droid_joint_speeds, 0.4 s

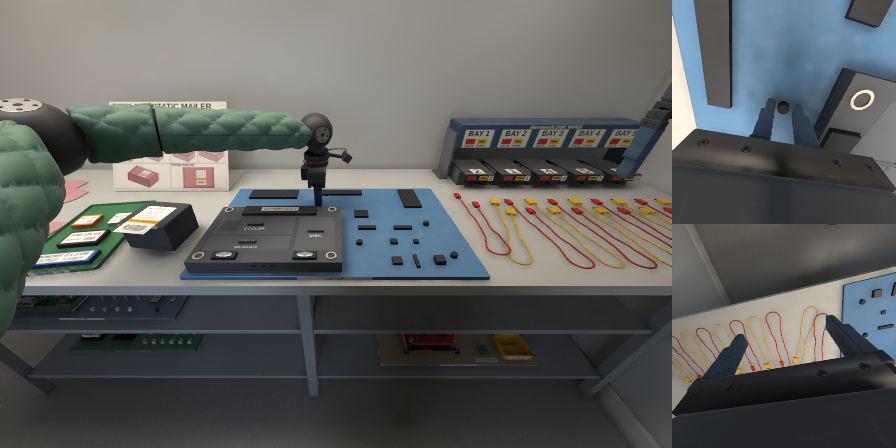R joints 6 110 16 119 -62 98 -147, 524 -511 1104, 0 0 -100, 0 100 0, 110. L joints 105 29 -104 92 -78 83 -29, 831 50 878, 0 0 -100, -100 0 0, 25. Torso joints 478. Head 0 33. Camera 149 -4 1256, 83 0 -56, 0 -100 0

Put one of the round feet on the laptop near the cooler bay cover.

[0.00, 0.00, 0.00, 0.00, 0.00, 0.00, 0.00, 0.00, 0.00, 0.00, 0.00, 0.00, 0.00, 0.00, 0.00, 1.00, 0.000, 0.00, 0.00]
